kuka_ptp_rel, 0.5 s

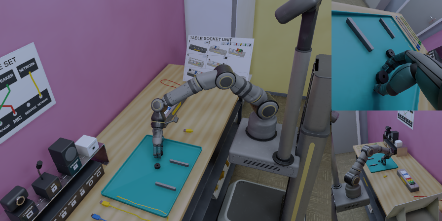R joints -31 40 -4 78 46 58 -95, 458 332 19, 0 0 -100, -16 99 0, 38, tips 13 15 105, 20 65 105, 5 65 105. Torso joints 443. Base. Camera -51 1167 900, 40 -73 -56, -90 -42 -10

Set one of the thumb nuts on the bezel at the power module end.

GRIP(6.7)
SET_thumb({thumb_x 1.5, thumb_y 20.3, thumb_z -4.7})
SET_index({index_x -0.3, index_y -11.4, index_z -1.7})
SET_middle({middle_x 0.0, middle_y -12.1, middle_z -2.6})
